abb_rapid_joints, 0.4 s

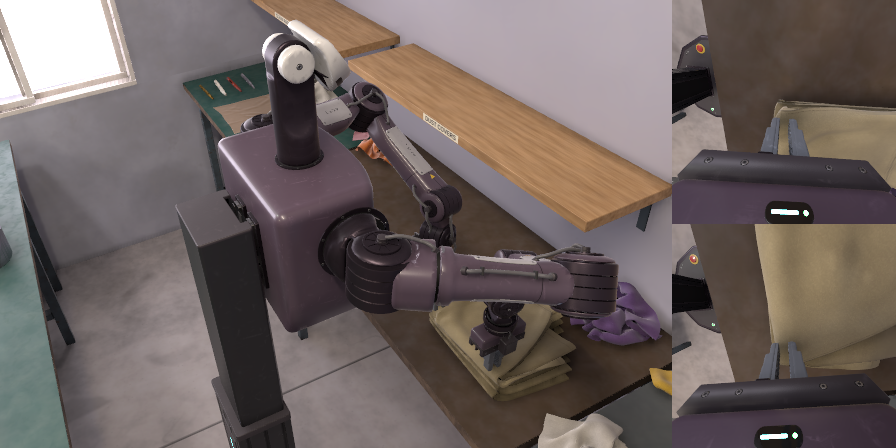R joints 85 32 -123 101 -52 -10 67, 403 -129 72, 0 5 -100, 100 0 0, 12. L joints 84 24 -122 98 -53 -10 72, 405 85 74, 0 -5 -100, 100 0 0, 12. Torso joints 835. Base. Camera -269 -855 1176, 33 73 -59, 89 -45 -7
T_ROB_R: MoveAbsJ [84.5,31.8,-123.4,101.2,-52.0,-10.2,66.7], vmax, fine, tool0;
T_ROB_R: g_MoveTo 12.2;
T_ROB_L: MoveAbsJ [84.0,24.4,-121.9,98.4,-53.5,-9.5,71.8], vmax, fine, tool0;
T_ROB_L: g_MoveTo 12.1;
Set_torso [835.4];
Set_base [0.0,0.0,0.0];

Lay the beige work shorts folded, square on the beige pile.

T_ROB_R: MoveAbsJ [82.1,30.8,-124.0,98.7,-50.2,-11.1,65.4], vmax, fine, tool0;
T_ROB_L: MoveAbsJ [81.5,23.7,-122.8,96.1,-51.5,-10.7,70.4], vmax, fine, tool0;
